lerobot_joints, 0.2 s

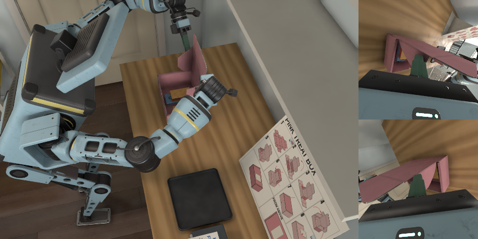R joints 136 29 -82 65 -55 80 -140, 637 -93 207, 0 65 -76, 0 -76 -65, 0. L joints 133 43 -75 85 -64 75 -123, 607 144 209, 16 -65 -75, 15 -73 67, 0. Torso joints 278. Base. Camera 447 -999 1271, 6 59 -80, 99 -13 -3
{"right_j1.pos": 136.0, "right_j2.pos": 28.5, "right_j3.pos": -81.6, "right_j4.pos": 65.0, "right_j5.pos": -55.2, "right_j6.pos": 80.2, "right_j7.pos": -140.4, "right_grip.pos": 0, "left_j1.pos": 132.6, "left_j2.pos": 42.6, "left_j3.pos": -75.1, "left_j4.pos": 85.1, "left_j5.pos": -64.1, "left_j6.pos": 74.5, "left_j7.pos": -123.1, "left_grip.pos": 0, "t1.pos": 277.9, "forward.pos": 0.0, "left.pos": 0.0, "turn_left.pos": 0.0}

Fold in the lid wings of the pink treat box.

{"right_j1.pos": 135.5, "right_j2.pos": 33.0, "right_j3.pos": -81.4, "right_j4.pos": 75.4, "right_j5.pos": -57.3, "right_j6.pos": 74.7, "right_j7.pos": -137.3, "right_grip.pos": 0, "left_j1.pos": 131.8, "left_j2.pos": 45.9, "left_j3.pos": -74.8, "left_j4.pos": 93.2, "left_j5.pos": -66.7, "left_j6.pos": 70.3, "left_j7.pos": -120.7, "left_grip.pos": 0, "t1.pos": 277.8, "forward.pos": 0.1, "left.pos": 0.0, "turn_left.pos": 0.0}
